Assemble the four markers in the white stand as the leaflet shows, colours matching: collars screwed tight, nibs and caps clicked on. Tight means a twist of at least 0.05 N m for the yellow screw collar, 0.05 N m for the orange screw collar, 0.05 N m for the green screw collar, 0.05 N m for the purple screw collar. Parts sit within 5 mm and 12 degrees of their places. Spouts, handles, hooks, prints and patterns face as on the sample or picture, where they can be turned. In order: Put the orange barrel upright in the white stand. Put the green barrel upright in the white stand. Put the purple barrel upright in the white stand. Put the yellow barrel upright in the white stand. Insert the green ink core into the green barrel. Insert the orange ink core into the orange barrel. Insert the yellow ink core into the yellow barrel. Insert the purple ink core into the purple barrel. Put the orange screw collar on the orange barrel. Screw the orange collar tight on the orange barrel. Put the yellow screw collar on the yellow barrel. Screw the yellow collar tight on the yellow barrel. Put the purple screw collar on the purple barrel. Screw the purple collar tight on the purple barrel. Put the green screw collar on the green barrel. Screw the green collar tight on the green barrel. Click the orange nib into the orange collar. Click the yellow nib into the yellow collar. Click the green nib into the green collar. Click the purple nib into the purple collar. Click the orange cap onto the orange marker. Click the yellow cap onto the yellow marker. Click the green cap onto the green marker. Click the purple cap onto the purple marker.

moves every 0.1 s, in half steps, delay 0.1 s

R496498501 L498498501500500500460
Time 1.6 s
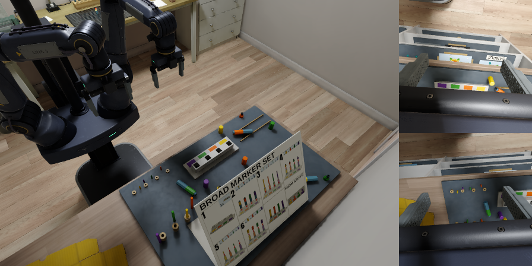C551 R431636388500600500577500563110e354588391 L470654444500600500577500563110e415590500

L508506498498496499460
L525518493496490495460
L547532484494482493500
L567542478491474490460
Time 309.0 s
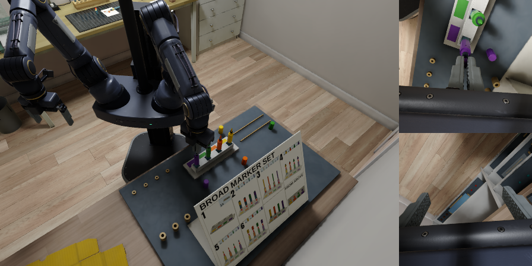C551 R369663394500600500600500491110e352587468 L499679375500600500580500441005e467588438

hold
L501500502
L501504502
L499506502
L499506502
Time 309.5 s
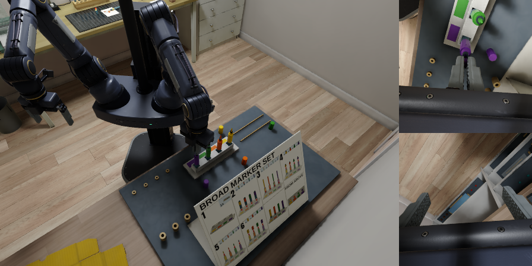C551 R369663394500600500600500491110e352587468 L499680375500600500580500441005e466588438

L501506504
L501506504500502500500
L501504502
L501504502
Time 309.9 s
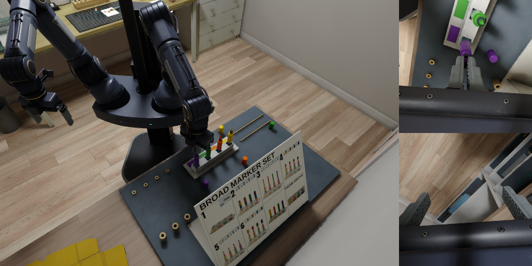C551 R369663394500600500600500491110e352587468 L499682375500600500580500440005e467589438

L501506502
L501506502
L501506502
L499508502
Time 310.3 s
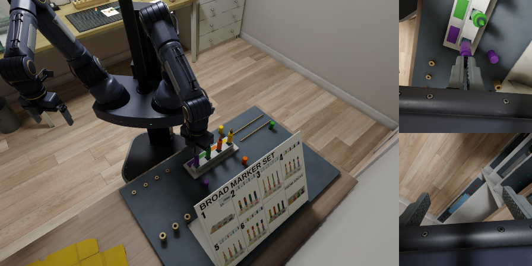C551 R369663394500600500600500491110e352587468 L499683375500600500580500440005e467589437

L499508502
L501508502
L501510502e491506490
L501512502e490506488
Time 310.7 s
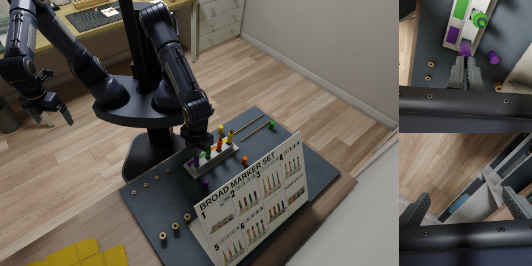C551 R369663394500600500600500491110e352587468 L499684375500600500580500440005e467589436

L501500502e504498501
hold
L501500502
hold
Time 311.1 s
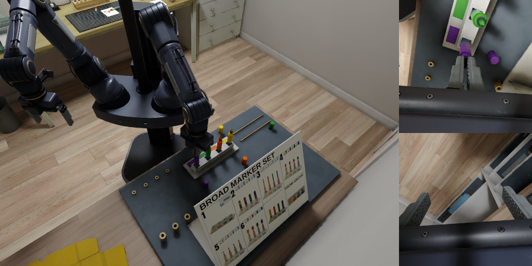C551 R369663393500600500600500491110e352587468 L499684375500600500580500440005e467589436

hold
hold
L501500502500500500512
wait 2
L499500502
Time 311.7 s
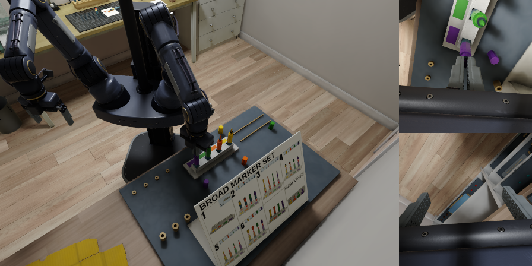C551 R369663394500600500600500491110e352587468 L499684375500600500580500440013e467589436

hold
hold
L501490502
L501468502
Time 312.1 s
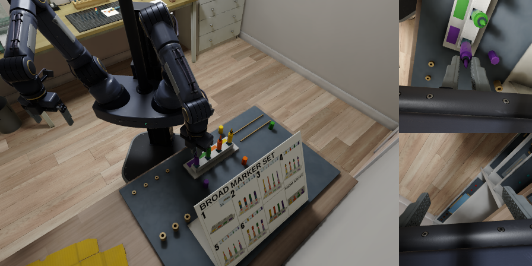C551 R369663394500600500600500491110e352587468 L499684375500600500580500440017e467589437

L509448504500498500514
L529434508
L553442511500496500500
L580478516500494500500e532500495
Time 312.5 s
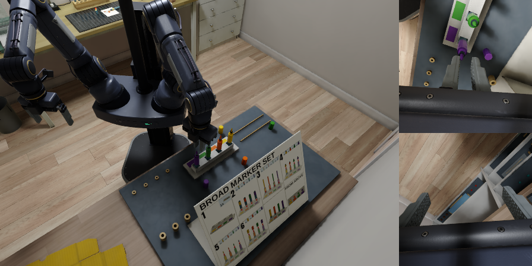C551 R369663394500600500600500491110e352587468 L504672376500600500581500441017e471587442

L599514519500494500500e536508475
L606530519500494500500e542512467
L602530520500492500500e544514466
L602532522499492498500e543516462
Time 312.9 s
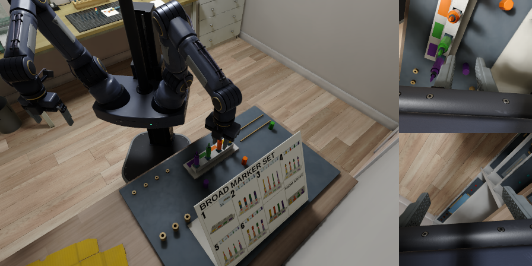C551 R369663394500600500600500491110e352587468 L525676379500600501584501445031e479589435

L599538519499494498500e544522458
L593552519500494500500e546528451
L578566517500494500500e543534448
L556578513e535534448
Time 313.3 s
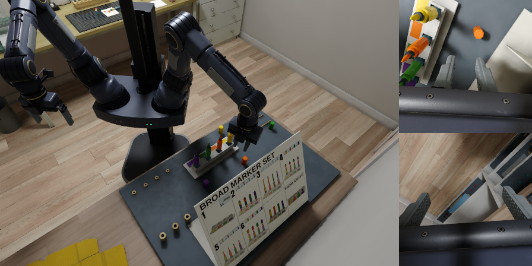C551 R370663394500600500600500491110e352587468 L545687383500600501586501449031e489595425

L534576509498498499500e527532457
L516560506
L506542505
L501518502
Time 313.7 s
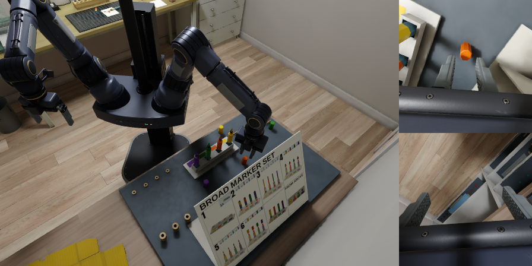C551 R370663394500600500600500491110e352587468 L550701384500600500587500450031e493600418

hold
hold
hold
L499512502500498500500
L498528501500496500500
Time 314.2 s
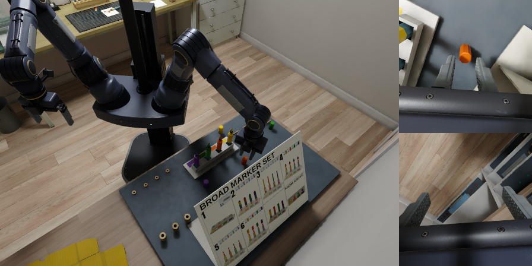C551 R369663394500600500600500491110e352587468 L550702384500600500587500450031e494600418

L498538501
L498540501
L501532502
L499522502
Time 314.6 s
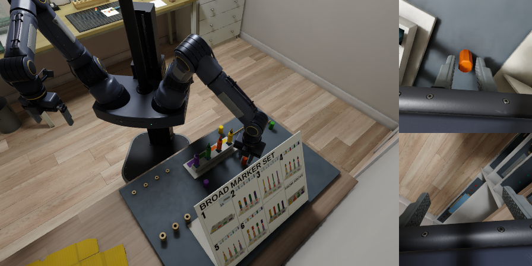C551 R370663394500600500600500491110e352587468 L549710383500600500587500452031e495603415

L499510502
hold
hold
L501498502500500500469
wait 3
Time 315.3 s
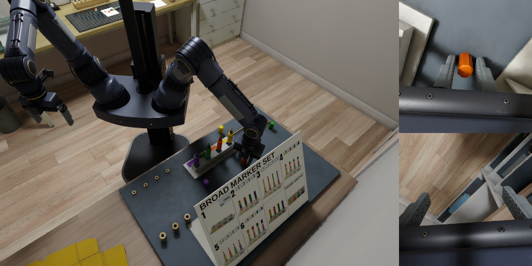C551 R370663394500600500600500491110e352587468 L550712383500600500587500452031e496604413

hold
hold
hold
hold
L497474503
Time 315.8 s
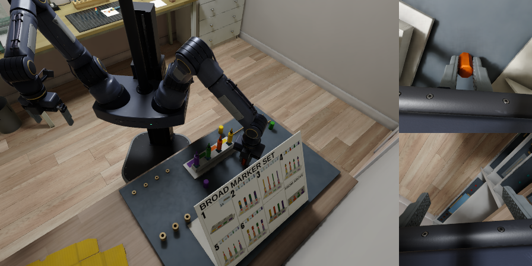C551 R370663394500600500600500491110e352587468 L550712383500600500587500452020e496604413

L495446504e481478520
L487416506500496500500
L476402509500492500500
L461398516500486500500
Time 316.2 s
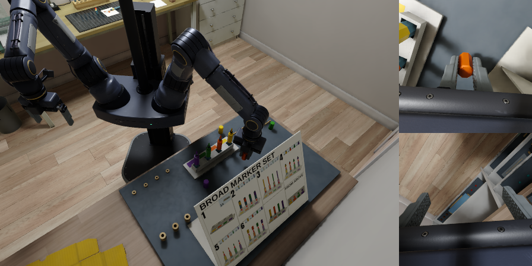C551 R370663394500600500600500491110e352587468 L547697384500600500589500454020e491597421

L446402522500482500500e452454570
L431408527502478499500e445458575
L423418529502474499500e442464573
L421428529501474502500e436472567
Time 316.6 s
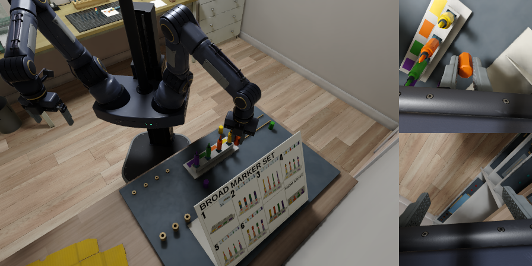C551 R369663394500600500600500491110e352587468 L534678389501600500595499468020e480588438

L425438528501474502500
L446474522500482500500
L470512513502490499500
L490520507
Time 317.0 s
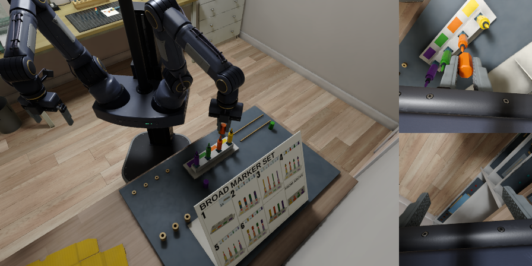C551 R369663394500600500600500491110e352587468 L523672393501600500598499481020e470586445

hold
L499500502
hold
hold
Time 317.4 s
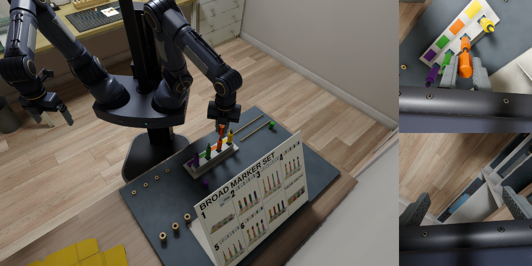C551 R369663394500600500600500491110e352587468 L522673394500600500598500481020e470586444

L501502502
L501506502
L501508502
L501506502
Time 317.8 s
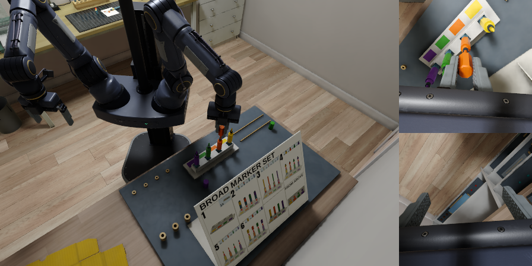C551 R369663394500600500600500491110e352587468 L522674393500600500598500481020e470586444

L501508502
L499508502
L499510502
L501508502
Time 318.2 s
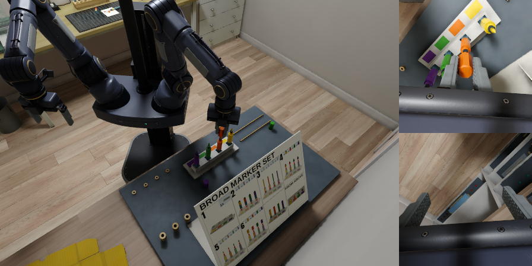C551 R369663394500600500600500491110e352587468 L522676394501600500598500481020e471586443

L501508502
L501510502
L499510502
L501508502
